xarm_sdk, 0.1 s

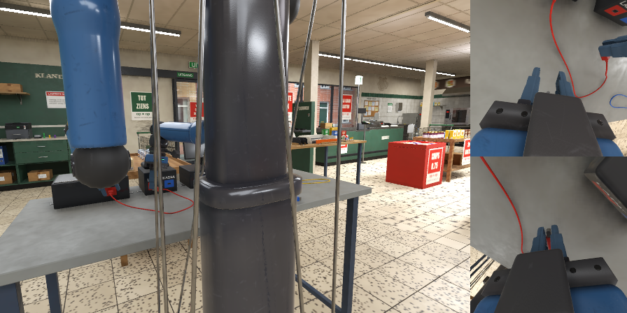R 529 30 62, -15 19 -97, 72 -65 -24, 12. L 445 188 96, 34 -29 -89, 0 -95 30, 32. Base. Camera -471 221 320, 86 -48 -15, -49 -87 -1
right.set_servo_cartesian([528.7, 30.2, 61.8, -166.0, -2.1, 47.4])
right.set_gripper_position(108)
left.set_servo_cartesian([445.3, 188.2, 96.0, 161.2, -19.1, 6.4])
left.set_gripper_position(288)
base.move(0.0, 0.0, 0.0)

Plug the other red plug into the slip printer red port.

right.set_servo_cartesian([521.2, 27.1, 64.2, -160.3, -2.2, 41.2])
right.set_gripper_position(0)
left.set_servo_cartesian([444.2, 167.3, 96.5, 158.5, -19.0, 7.3])
base.move(0.2, 0.0, 0.0)
